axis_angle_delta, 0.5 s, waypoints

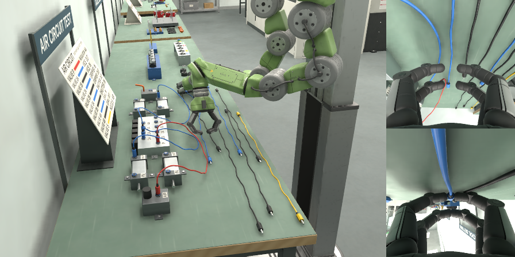R 388 -581 17, 21 -79 -57, 97 25 1, 10, tips 19 -12 130, 18 14 131, -18 6 132, -18 -5 132. L 393 36 48, 0 37 -93, -100 -1 0, 20, tips 18 18 131, 18 -18 131, -18 -18 131, -18 18 131. Base. Camera 613 1318 709, -12 -89 -44, -99 15 -4

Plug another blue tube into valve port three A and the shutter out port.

right position: -0.1 0.1 1.5; rotation: 0.10 0.99 -0.02 0.3; gripper: 0.0; thumb: 0.0 1.9 -1.2; index: 0.0 -2.8 -2.0; middle: 0.0 -2.8 -2.4; ring: 0.0 2.8 -2.5
left position: 0.0 0.0 0.0; gripper: 1.9; thumb: -0.1 0.0 0.0; index: 0.0 0.0 0.0; middle: 0.0 0.1 0.0; ring: 0.0 0.0 0.0
base: 0.0 0.0 0.0
